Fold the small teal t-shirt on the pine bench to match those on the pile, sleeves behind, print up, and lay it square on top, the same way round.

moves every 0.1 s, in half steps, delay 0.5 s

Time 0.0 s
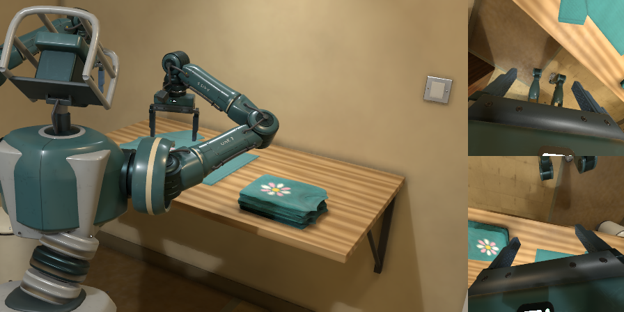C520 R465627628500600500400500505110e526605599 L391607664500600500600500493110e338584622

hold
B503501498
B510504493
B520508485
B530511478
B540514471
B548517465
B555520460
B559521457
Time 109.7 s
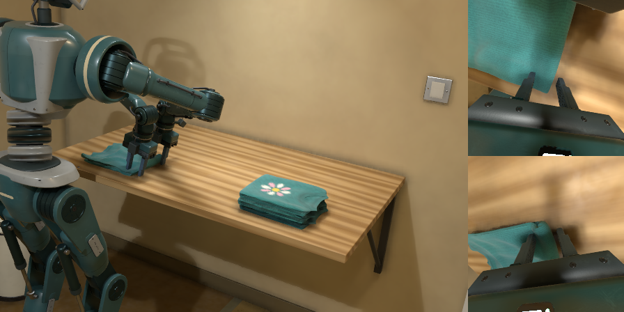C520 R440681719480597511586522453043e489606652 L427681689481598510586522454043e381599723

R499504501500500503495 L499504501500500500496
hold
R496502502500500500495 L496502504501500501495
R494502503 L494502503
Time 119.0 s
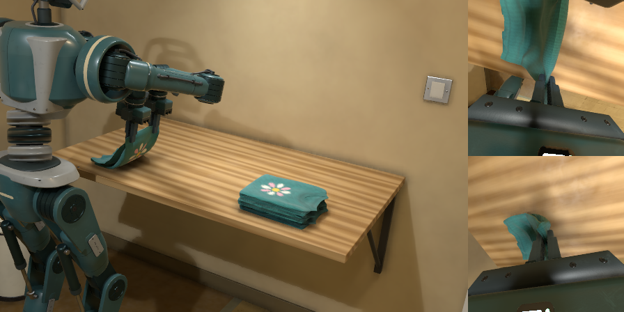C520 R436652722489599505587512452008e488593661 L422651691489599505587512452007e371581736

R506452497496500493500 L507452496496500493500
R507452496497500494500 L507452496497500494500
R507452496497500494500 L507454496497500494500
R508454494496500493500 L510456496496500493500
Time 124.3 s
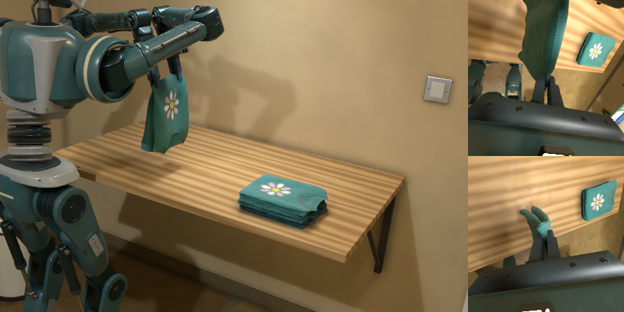C520 R459604712528595484583468454008e485547658 L446604681529594485583467455007e371566735

B500489500
B500486500
B500483500
B500481500
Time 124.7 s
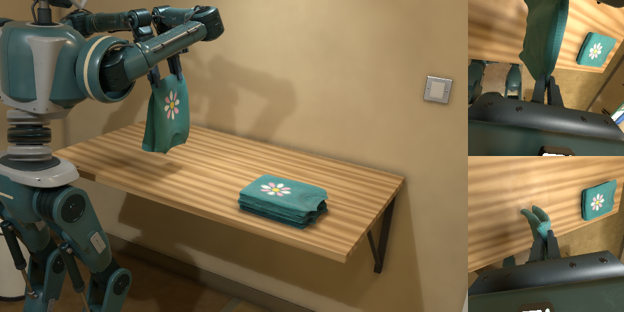C520 R459604712528595484583467454008e485547657 L446604681529594485583467455007e371566735

B500479500
B500477500
B500474500
B500472500
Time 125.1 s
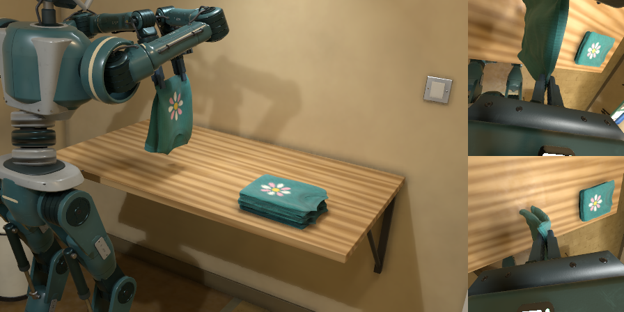C520 R464604709528595484583467454008e491547654 L451604679529594485583467455007e377566732

B500471500
B501469500
B501467501
B500466501
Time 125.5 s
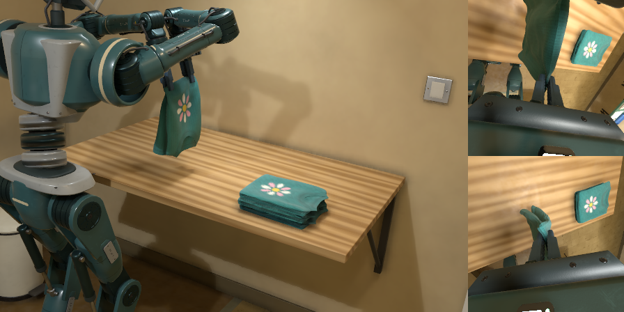C520 R472604705528595484583467454008e499547650 L459604674529594485583467455007e386566727

B500464500
B500463500
B500462500
B500461500
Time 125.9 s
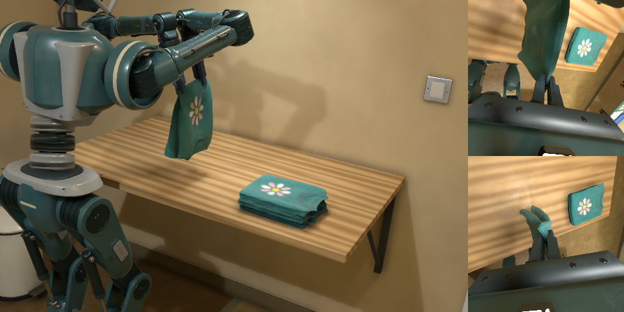C520 R482604699528595484583467454008e508547645 L468604669529594485583467455007e394566722

B500460500
B500459500
B500459500
B501459500
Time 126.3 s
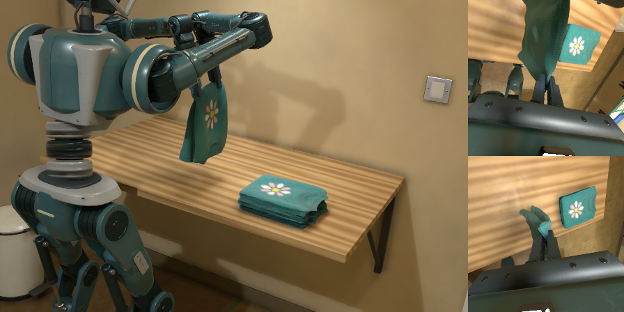C520 R497604691528595484583468455008e524547636 L483604661529594485583467455007e410566713

B501459501
B500458501
B500459500
B500459500
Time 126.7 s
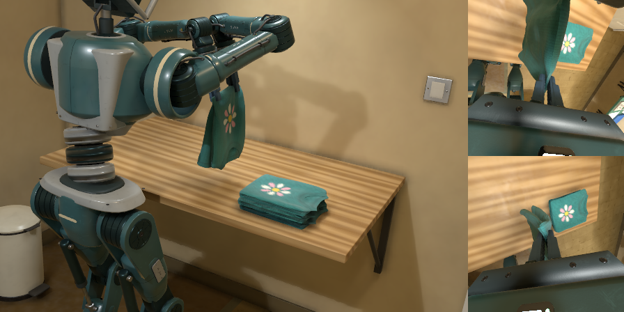C520 R512604683528595484583468455008e540547628 L498604653529594485583467455007e426566705

B500460500
B500460500
B500461500
B500462500
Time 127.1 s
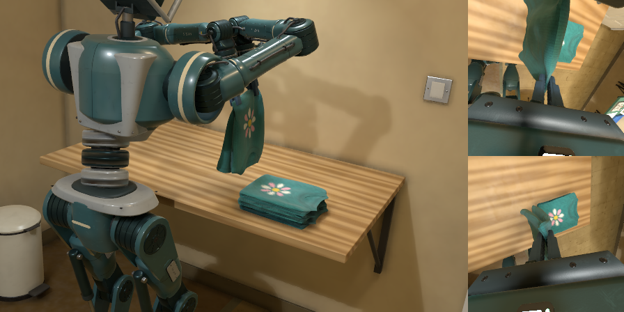C520 R525604676528595484583468455008e551547622 L512604646529594485583467455007e437566699

B500463500
B500465500
B501466500
B501468500
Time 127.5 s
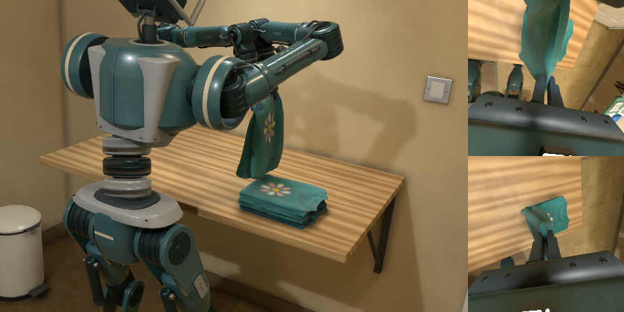C520 R540604668528595484583468455008e566547614 L527604637529594485583467455007e452566691

B500469501
B500471501
B500473500
B500475500
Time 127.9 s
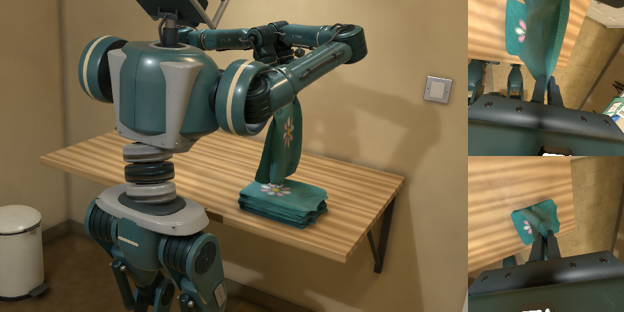C520 R554604660528595484583468455008e580547606 L541604630529594485583467455007e466566683

B500477500
B500479500
B500482500
B500484500
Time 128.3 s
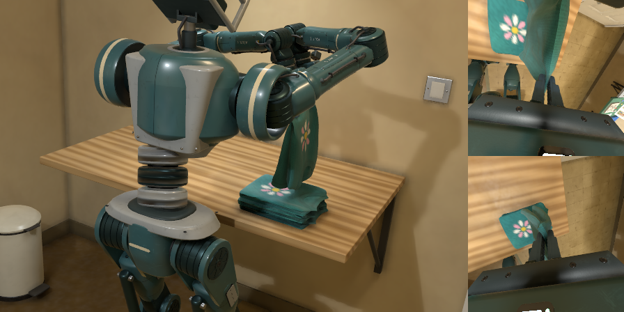C520 R566604654528595484583468455008e592547600 L552604624529594485583467455007e477566677

B500487500
B500489500
B500492500
B500494500
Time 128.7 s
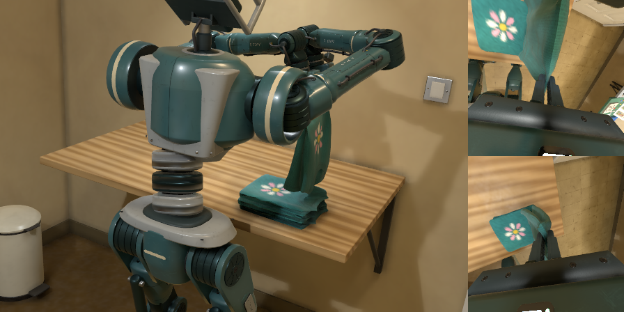C520 R574604650528595484583468455008e600547595 L561604619529594485583467455007e486566672

hold
hold
hold
hold
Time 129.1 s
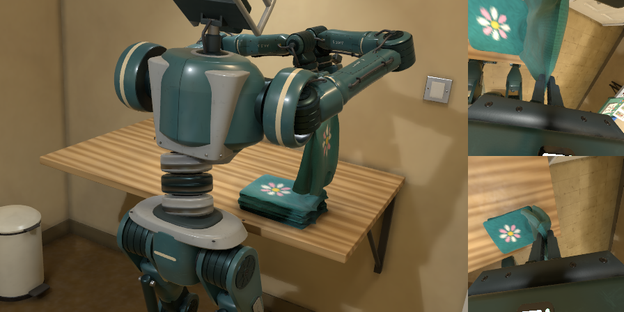C520 R580604647528595484583468455008e606547592 L567604616529594485583467455007e492566669

hold
hold
hold
hold
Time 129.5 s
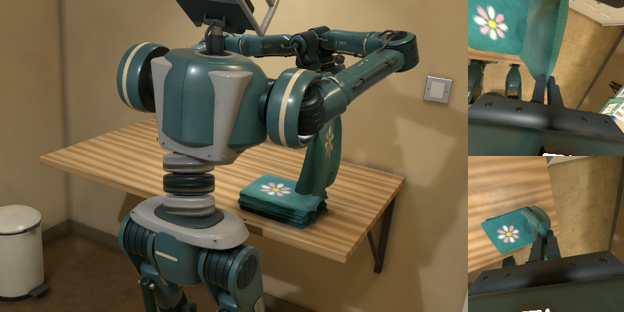C520 R581604646528595484583468455008e607547592 L567604615529594485583467455007e492566669

hold
hold
hold
hold
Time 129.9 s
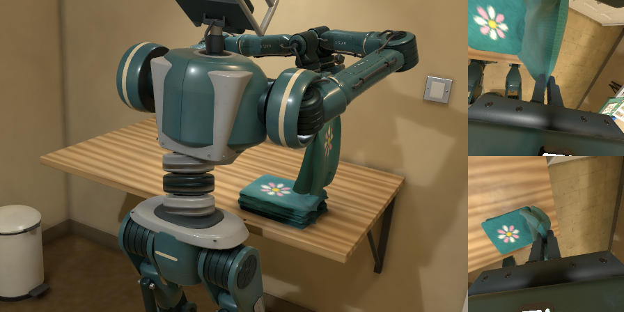C520 R581604646528595484583468455008e607547592 L567604615529594485583467455007e492566669

hold
hold
hold
R506500497 L504500498
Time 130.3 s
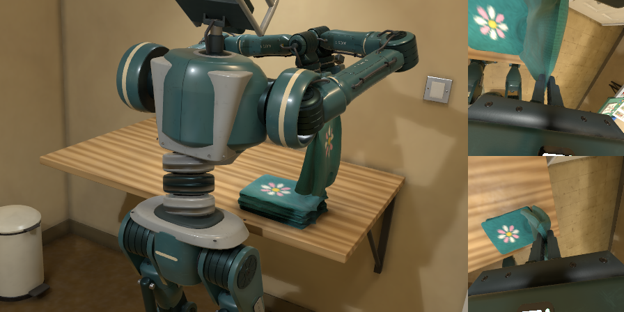C520 R581604646528595484583468455008e607547592 L567604615529594485583467455007e493566669

R508500494499500499500e500488492 L508500494499500499500
R515502490e498482487 L515502490
R518502487498500496500e501486484 L518504487498500496500
R524504484498500496500e507494484 L522506485497500494500
R527506484497500494500 L525508485497500494500
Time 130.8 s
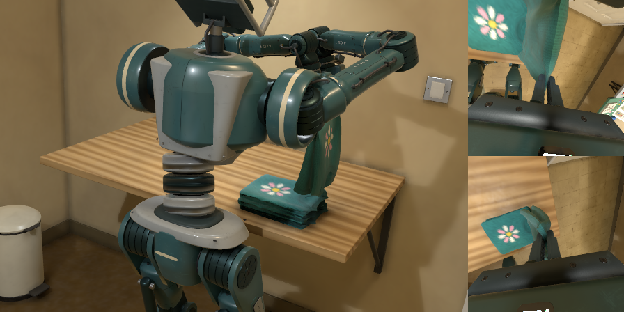C520 R581604646528595484583468455008e607547592 L567604615529594485583467455007e492566669

R527508484497500494500 L527510484497502494500
R527512484497500494500 L527514484497502494500
R525514485497500494500 L524514487497500494500
R522516488497500494500 L521516487497500494500
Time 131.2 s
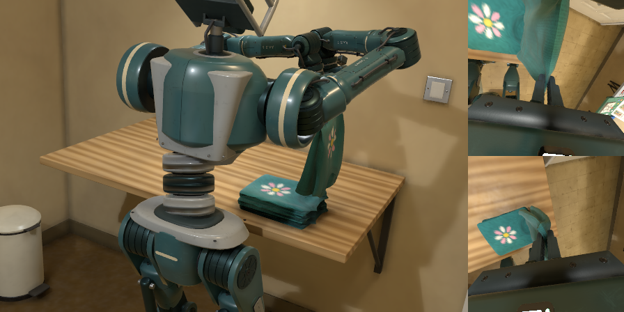C520 R584604644530594483582466455008e607544589 L571604613531594484583465456007e495566667

R520518488497500494500 L518522490497500494500
R518522490497500494500 L517526491497500494500
R515528493496500493500 L515530493497500494500
R513532493497500494500 L511532494497500494500
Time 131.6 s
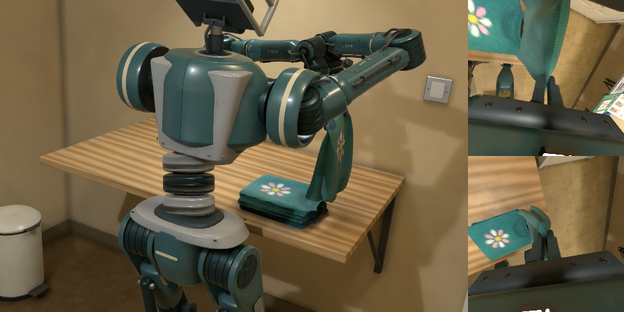C520 R589606641533593482581462456008e609545586 L576606610534592482581462456007e498568665

R506534497498500496500 L504534498497500494500
R500534500498500496500 L496532502
R492532506 L489530506
R486526509 L483524509
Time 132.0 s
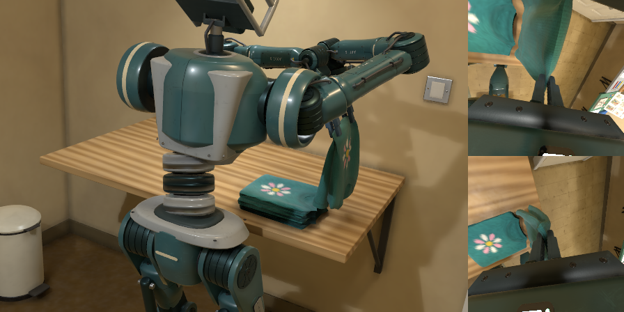C520 R594611638537591480580458457008e611547585 L580611608538590480579457457007e500572664

R480518512 L478516512
R476512513 L475510515
R471506516 L471506516
R468506516 L468506516
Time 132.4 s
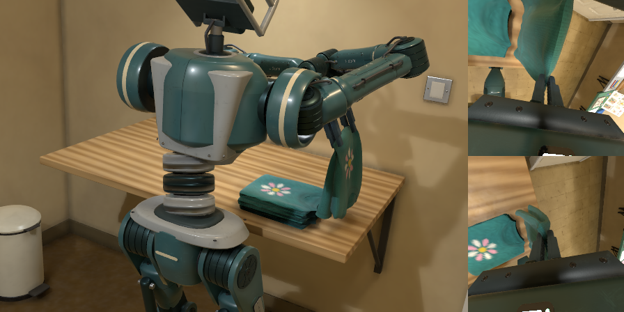C520 R595618638540589478578454458008e611550588 L581618607540589478578454457007e498576665

R466506518 L468506516
R469506518 L471506516
R471508516 L472508518
R471510516 L471510516
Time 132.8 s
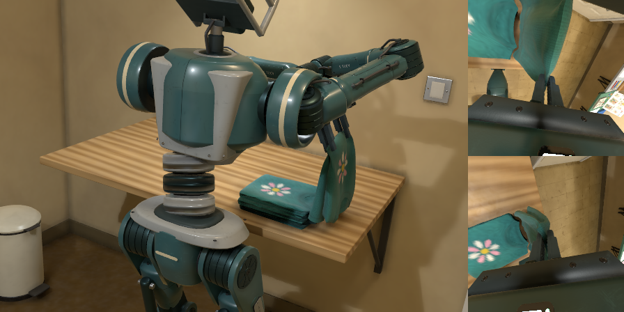C520 R591621640540589478578454458008e608552593 L576622610540589478578454457007e494578669

R471512516 L472512515
R472512515e478498523 L472514515
R472512515e478500523 L472514515
R473512516 L472514515
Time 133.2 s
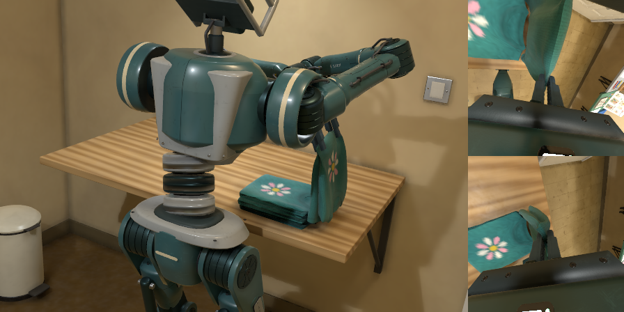C520 R585623643540589478578454458008e606552597 L570623613540589478578454457007e489579672

R473514516 L475514515
R475516515 L475516515
R473518513 L476516513
R475518515 L476518513
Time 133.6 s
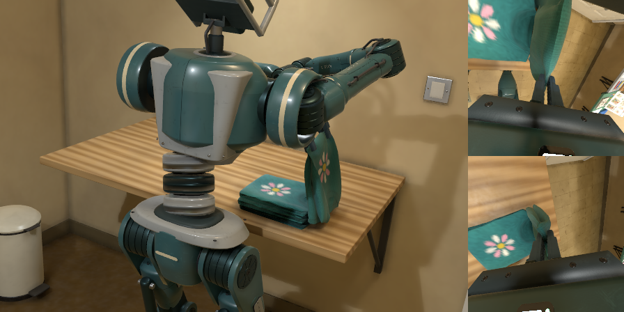C520 R578625647540589478578454458008e600553604 L563626617540589478578454457007e482581676

R476518513 L476518513
R476520513 L475520512
R476520513 L476520513
R476522513 L476522513
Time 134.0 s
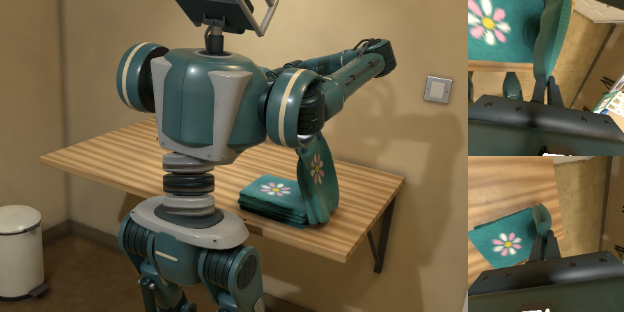C520 R572629650540589478578454458008e596555608 L558629620540589478578454457007e476582679

R478522512 L478522512
R480520512 L480522512
R483518509 L483518509
R487516507 L486516506
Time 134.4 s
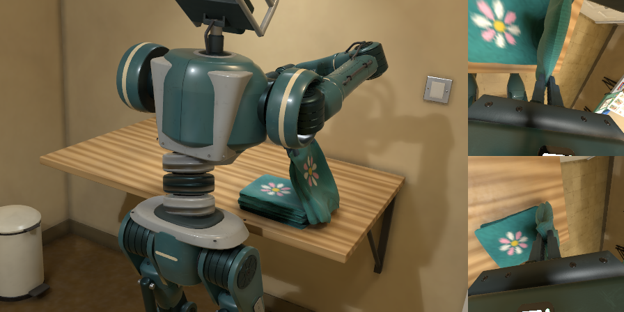C520 R568632652540589478578454458008e593557612 L553632622540589478578454457007e472584680

R490512504 L490512504
R493508504 L493508504
L497504503
R499502501 L499502501
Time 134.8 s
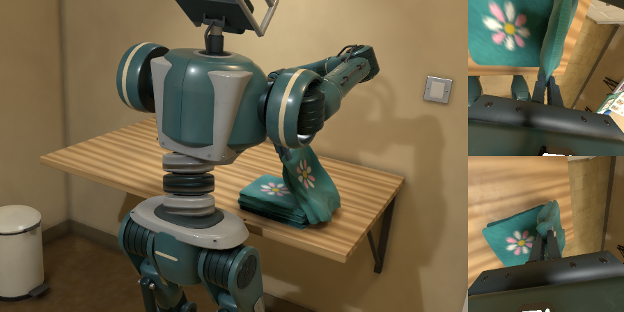C520 R562637655540589478578454458008e588561616 L548637625540589478578454457007e465587682

hold
hold
hold
hold
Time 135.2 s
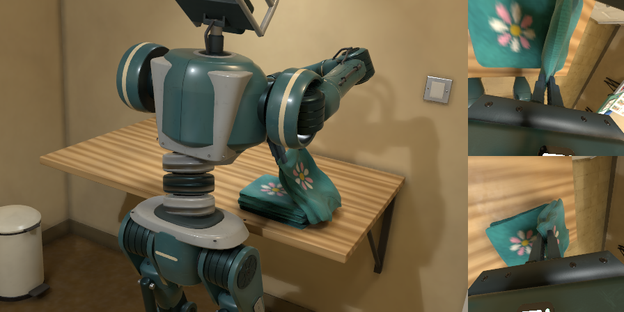C520 R560639656540589478578454458008e587563617 L546639626540589478578454457007e463588682

R497502500 L499502501
R494506503 L494506503
R490510507 L490510504
R487512507 L486512506
R483514509 L483514509
R482518510 L480516509
R479520510499500499500 L480520512
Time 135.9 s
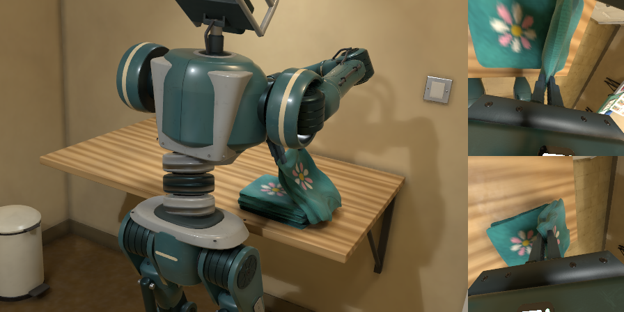C520 R560640656540589478578455458008e586563618 L546640626540589478578454457007e462589682

R480520512 L479520513
R480520512 L478520512
R480520512 L479520510499500499500
R479520510501500499500 L479520510
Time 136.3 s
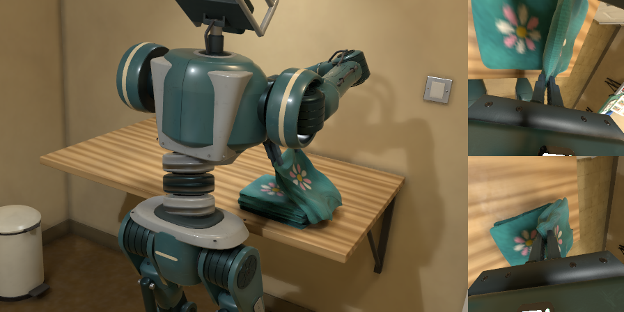C520 R557643658540589478578455458008e583566620 L543643628540589478578454457007e458590683

R479520510 L479520510
R479520510 L479520510
R480520512 L480520512
R480520512 L480520512
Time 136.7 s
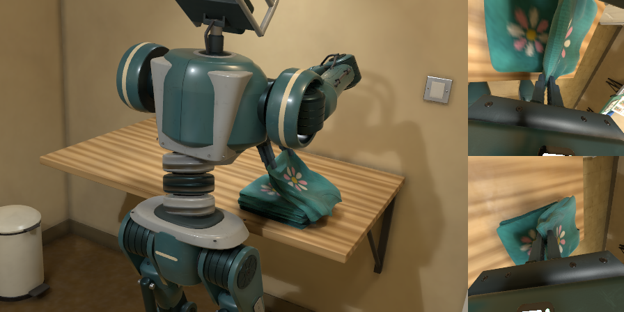C520 R553647661540589478578454458008e578569623 L539647630540589478578454458007e452592683

R480520512 L479522510
R480520512 L479522510
R479522510 L480520512
R482520510 L480520512
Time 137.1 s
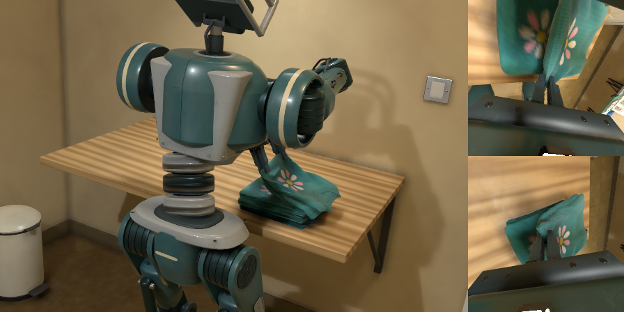C520 R549651663541589478578454458008e575572625 L535651632541588478578453458007e448594683

R482518510 L479520510
R483516509 L483518509
R485514507 L486514509
R490512504 L490510507
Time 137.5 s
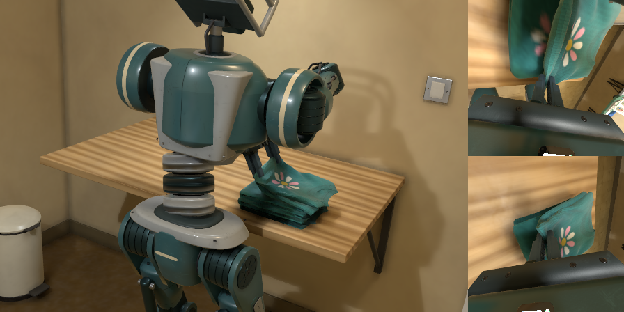C520 R544656665541589478578454458008e568577627 L530656635541588478578453458007e441596682

R493508504 L493508504
R497504503 L496504502
hold
hold
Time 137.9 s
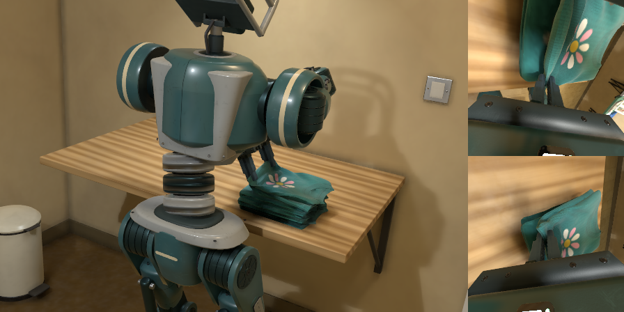C520 R541659667541589478578454458008e565579628 L527659637541588477578453458007e437597682

hold
hold
hold
R499500501 L499502501
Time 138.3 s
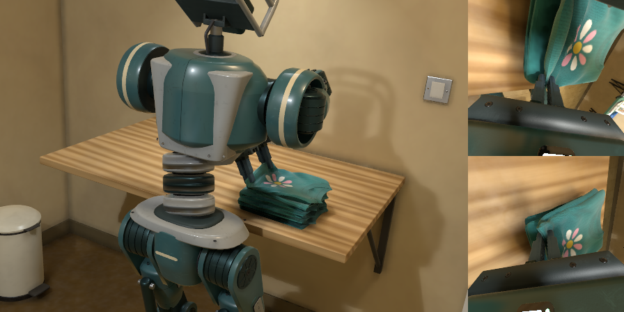C520 R539661668541589478578454458008e562581628 L525661638541588478578453458007e435597681

R499502501499500499500
R496504502 L496504502
R496506502 L494506503
R496506502 L492506503
R496506502 L493506504
R496504502 L493506504
R497504503 L493506504
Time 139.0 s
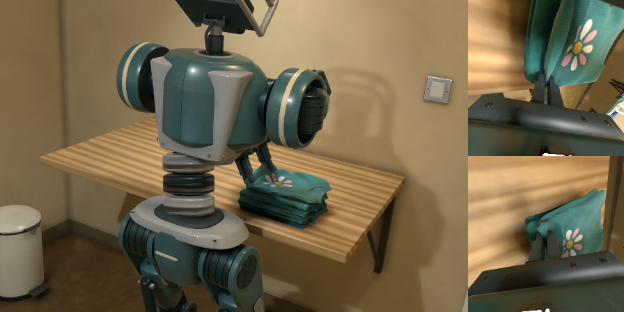C520 R539661668541588478578453458008e561582628 L525661638541588478578453458007e435597681

R496504504 L494504503
R494506503 L494504503
L494504503
R499504501 L496504502
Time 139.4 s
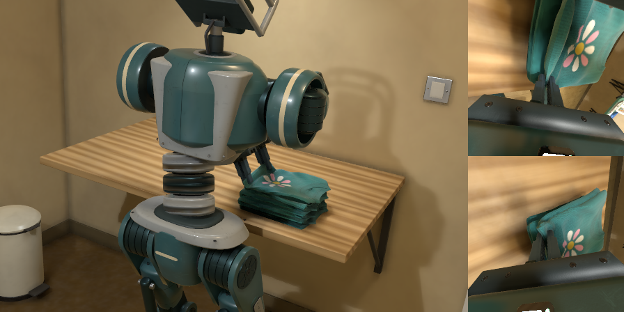C520 R538662668541588478578453458008e560583629 L524662639541588478578453458007e433598681

R499502501
hold
hold
hold
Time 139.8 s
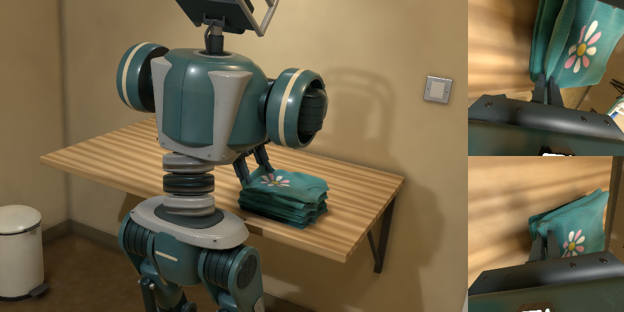C520 R537663669541588478578453458008e559584629 L522663639541588478578453458007e432598681

R500502500499502501509 L499502501501502499510
R499502501499502501518 L496502502501502499519
R494502503500500503500 L493504504503500503500
R490502504502500504513 L492504506503500506516
R489504506503500506500 L492502506503500506500
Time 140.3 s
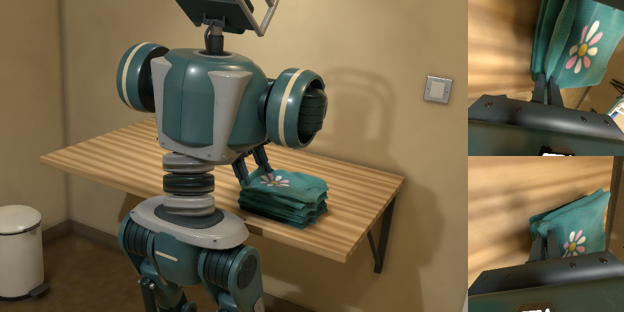C520 R537664669542588478578453458008e559584629 L522664639541588478578453458007e432598680

R489504506504500507510 L489502506504500507509
R489502506504500507500 L489502506504500507500
R492502506503500506508 L490502504503500506509
R492502506503500506500 L490502504503500506500
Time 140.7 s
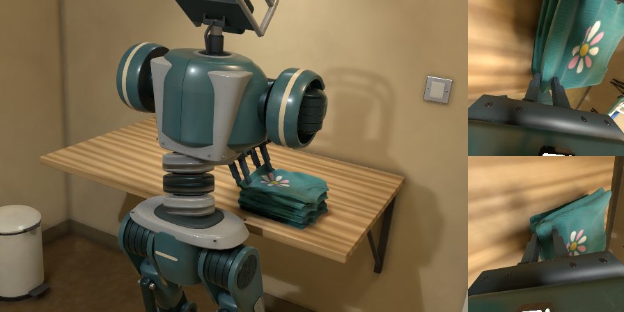C520 R536664670540589477578454458030e558584629 L521664640540589479578454457031e431598680

R490500504503500506500 L490500504503500506500e507486504
R493496504504500504500 L494496503503500506500e509486505
R494492503504500504500 L494490503503500506500
R494484503503500506500 L494484503503500506500
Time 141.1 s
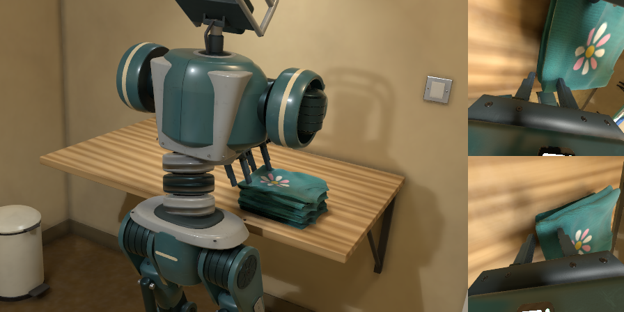C520 R534664671536591480580459456049e559585629 L519665641536591481580459456048e431597681

R494476503502500504500 L494476503502500504500
R493470504502500504500 L494470503502500504500
R490466504502500504500 L493466504502500504500
R492466503502500504500 L493466504502500504500
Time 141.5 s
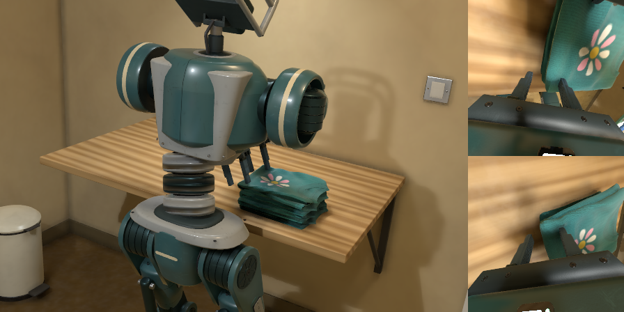C520 R532664672533593481581462455052e559584629 L517664642533593483581463455053e432595681

R494468503503500503500 L492468503502500504500
R497480503 L496480502
R499492501
L500500500
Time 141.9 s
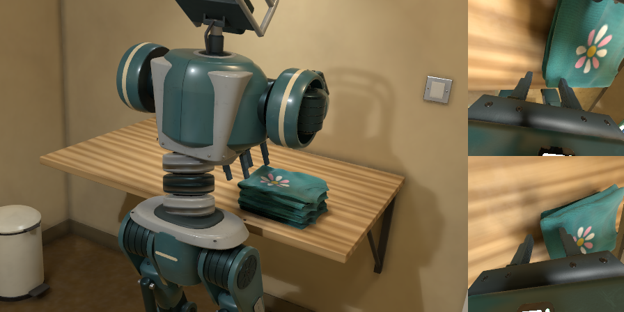C520 R531660672530594483582466455052e561581629 L516660643530594484582466454053e432592682

hold
R500500500500500503503
R503492497 L499494501501500501500
R508482494501500501505 L496488502501500501505
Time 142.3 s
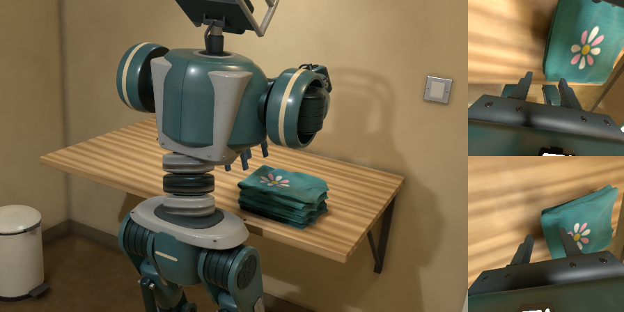C520 R530654673528595485583468454052e563577628 L514654643527595485583469454053e432588683

R513470493503500503500 L493482502503500503500
R518462490504500507507 L492478503502500504505
R524450487504500510500 L490470504503498506500
R529444484504500510509 L486466506503498506506
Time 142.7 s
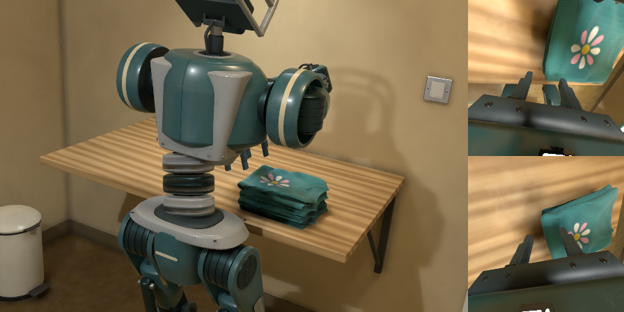C520 R530653673527595485584469454055e563577628 L514654643527595485583469454053e432588683

R534442479504500510500 L480464506503500506500
R538446475504500510507 L479464508503500508506
R540454472506500508500 L479462508503500508500
R540462472504500507503 L479464508504500507506
